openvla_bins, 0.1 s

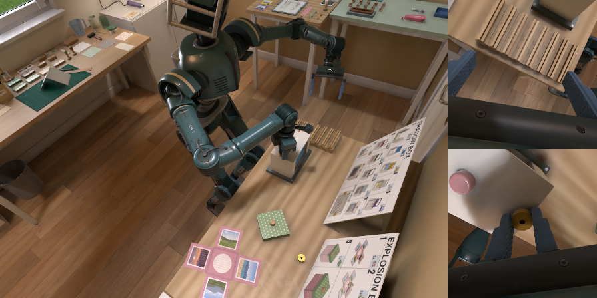R 230 17 1077, 11 63 77, 23 74 -63, 24. L 445 -237 1208, -9 95 31, -94 -18 30, 110. Base. Camera 1011, -12 -63 -77

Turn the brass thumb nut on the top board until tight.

128 128 128 133 153 160 43 128 128 128 128 128 128 255 128 128 128
